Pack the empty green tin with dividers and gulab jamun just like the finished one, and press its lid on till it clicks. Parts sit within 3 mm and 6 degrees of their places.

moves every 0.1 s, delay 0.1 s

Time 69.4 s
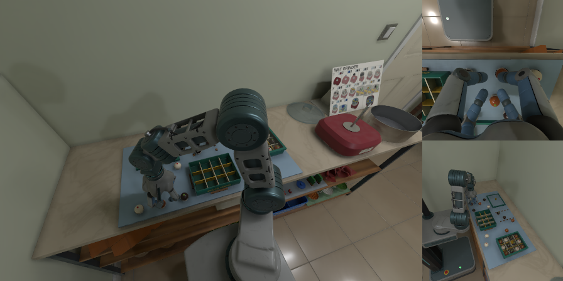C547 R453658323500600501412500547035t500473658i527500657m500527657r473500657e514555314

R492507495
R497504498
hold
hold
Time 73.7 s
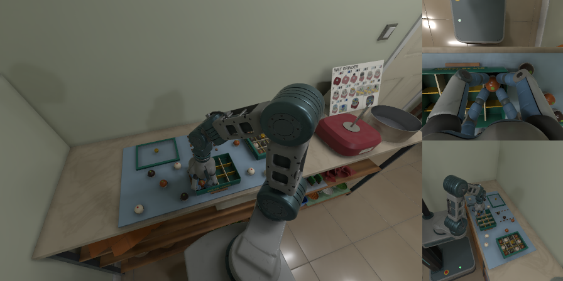C547 R490663340495600492412500547027t500477658i524500658m500523657r477500657e539552314

Rt500502499i496500498m500497499r503500499
Rt500501500i499500500m500499500r501500500
Rt500499500i501500500m500501500r499500500
Rt500497500i503500500m500503500r497500500
hold
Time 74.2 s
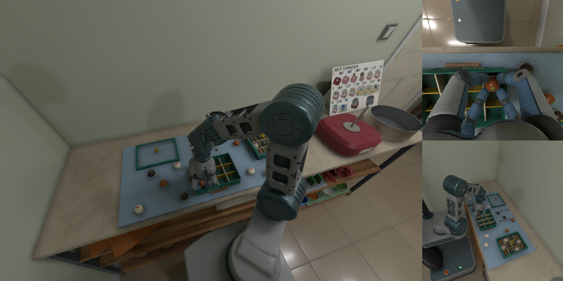C547 R490662340495600492412500547030t500476658i525500658m500525658r476500657e539552314

Rm500501500
Rr498500500
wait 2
Rt500506500i494500500m500494500r505500501
Rr509500501
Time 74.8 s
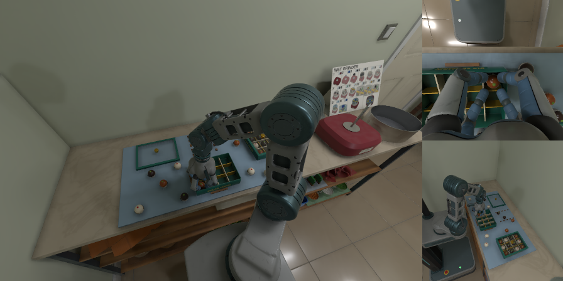C547 R490663340495600492412500547033t500474658i527500658m500526658r474500657e539552314

R499500500t500506500i494500500m500494500r504500501
R498501499t500505500i494500500m500495500r505500500
R498501499t500503499i495500498m500495498r504500498
R499500498t500504498i494500497m500494497r507500497
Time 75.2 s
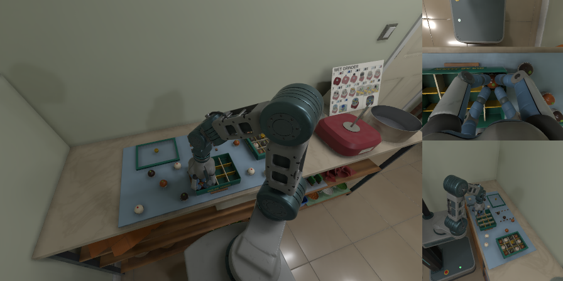C547 R489663340495600492412500547018t500482658i519500658m500519658r481500658e538552315

R500500498t500501500i499500500m500499500r501500500
R500500498
Rt500501499i498500499m500498499r502500499
hold
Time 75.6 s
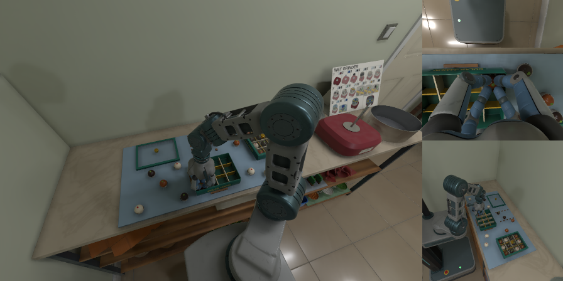C547 R489663339495600492412500547014t500484657i516500657m500516657r484500657e538552314

Rt500502499i497500499m500497499r503500499
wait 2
R501499500t500498500i502500500m500502500r498500500
R501497500t500492501i508500501m500508501r492500501
R500492500t500488501i512500501m500512501r487500501
R497487499i511500501
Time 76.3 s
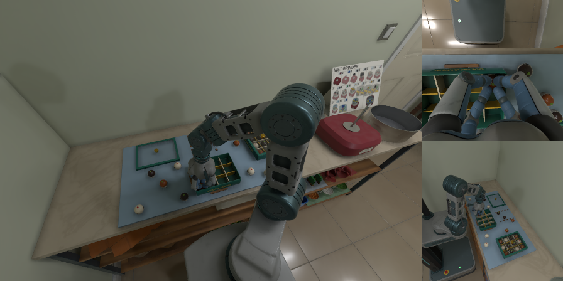C547 R489662339495600492412500547013t500484656i515500656m500516656r485500656e539552314

R488487491501499499500m500506501
R477490483503499498500
R469495478505500497500
R467500477505500497500m500501500
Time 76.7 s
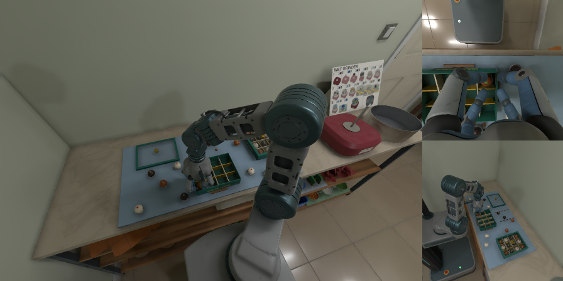C547 R484657336496600494411500546035t500473657i527500657m500527658r473500657e539551312

R473505481504500498500
R481508487
R490508492501500500500
R495507496
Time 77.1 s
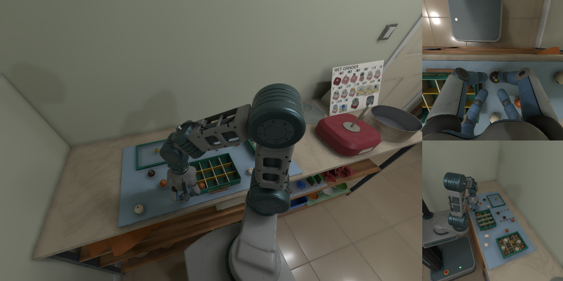C547 R473659328500600500412500547035t500473657i528500657m500527658r473500657e529551313

hold
hold
hold
R500504502
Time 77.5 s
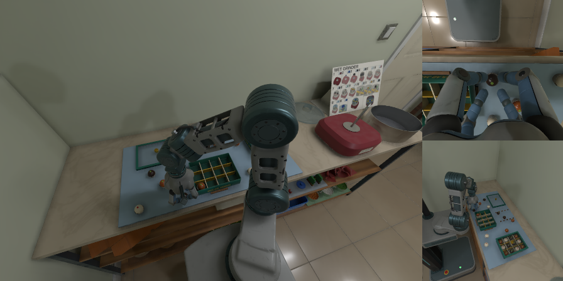C547 R471661327500600500412500547035t500473657i528500657m500527658r473500657e527552313

R500509503
R500512502e494505501
R500512501
R501509500
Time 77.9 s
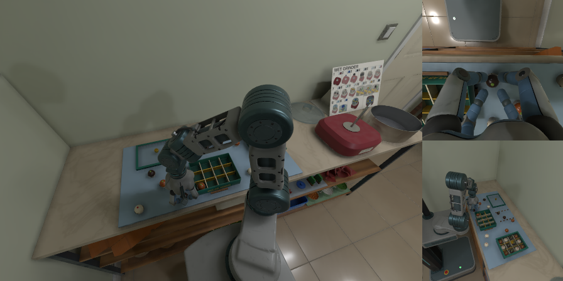C547 R471664328500600500412500547035t500473657i528500657m500527658r473500657e526553313

R500506500
R499503500
R500501500
hold
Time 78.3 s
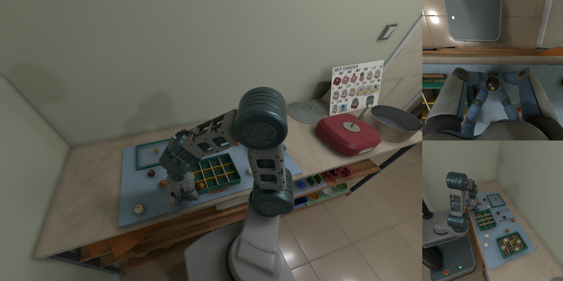C547 R471667328500600500412500547035t500473657i528500657m500527658r473500657e524554314

hold
Rt500504500i495500500m500495500r504500500
hold
Rt500504500m500495500r504500500
Ri495500500m500499500r505500500
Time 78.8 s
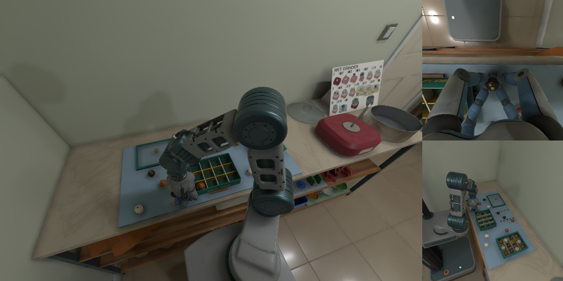C547 R471667328500600500412500547030t500476657i525500657m500524658r475500657e524554314

Ri498500499m500497498r502500499
Rt500503499i495500498m500494497r504500498
R500499500
R500495500m500495498
R500489500
